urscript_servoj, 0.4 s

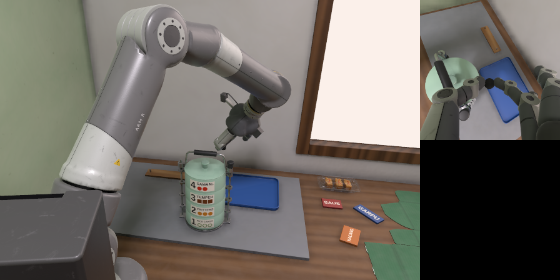R joints 32 33 -19 90 30 79 -53, 616 -323 277, 47 37 -80, 71 -69 10, 15, tips 0 -22 175, 30 94 176, 0 17 178, -30 95 177. Torso joints 737. Base. Camera -344 -183 777, 89 -9 -45, -9 -100 1
servoj([0.5607, 0.5683, -0.3269, 1.5680, 0.5212, 1.3802, -0.9299])
rq_move(229)
set_thumb([0.000, -0.022, 0.175])
set_index([0.030, 0.094, 0.176])
set_middle([0.000, 0.017, 0.178])
set_ring([-0.030, 0.095, 0.177])
set_torso([0.737])
set_base([0.000, 0.000, 0.0000])

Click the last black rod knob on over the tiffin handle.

servoj([0.5321, 0.4444, -0.2352, 1.6509, 0.3002, 1.5582, -1.1265])
rq_move(254)
set_thumb([0.000, -0.013, 0.172])
set_index([0.030, 0.095, 0.177])
set_middle([0.000, 0.004, 0.173])
set_ring([-0.030, 0.094, 0.176])
set_base([0.000, 0.000, -0.0002])
